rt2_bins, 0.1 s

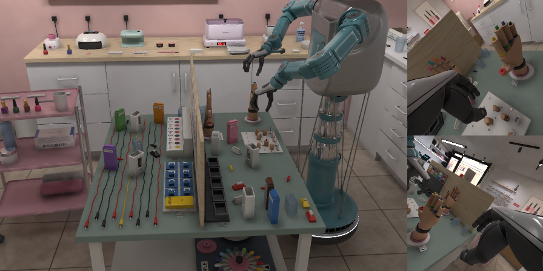R 385 -196 207, 28 36 -89, 84 36 41, 58, tips 15 10 124, 21 83 125, 4 83 125. L 393 163 144, -2 1 -100, -95 32 2, 30, tips 15 -24 124, 21 -69 125, 5 -70 125. Base. Camera 765 1960 921, -5 -89 -45, -100 5 0

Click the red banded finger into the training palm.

0 128 128 128 128 128 128 100 128 128 128 128 128 128 128 128 128 127 143 118 128 128 128 175 128 128 128 128 128 128 128 128 128 128 128 128
